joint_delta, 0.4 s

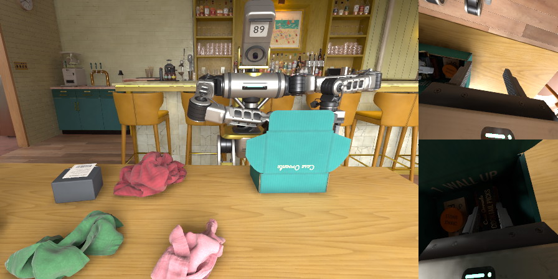R joints 77 10 -101 106 39 -87 101, 429 32 45, 56 1 -83, 2 -100 0, 36. L joints 103 69 -103 131 93 -87 61, 330 249 142, 0 0 -100, 1 100 0, 70. Torso joints 328. Base. Camera 1204 -210 402, -96 0 -28, 0 100 0

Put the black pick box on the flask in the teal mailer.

R500500500500500500500512 B500500500
